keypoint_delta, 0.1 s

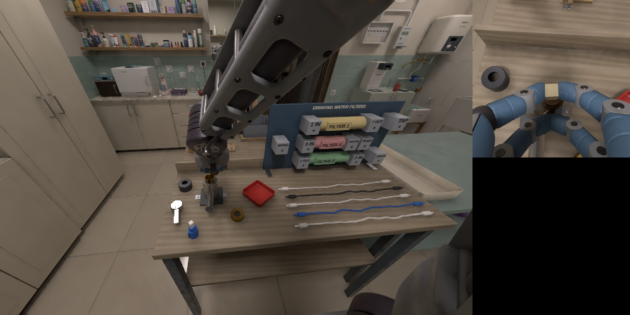R -77 322 429, -9 79 61, 98 -2 18, 4, tips 18 -9 145, 18 11 145, -18 4 146, -18 -5 146. Camera 493, 0 56 83, 100 0 0

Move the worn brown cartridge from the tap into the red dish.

R546513503489497499478496504t500537472i500450455m500451449r500549450
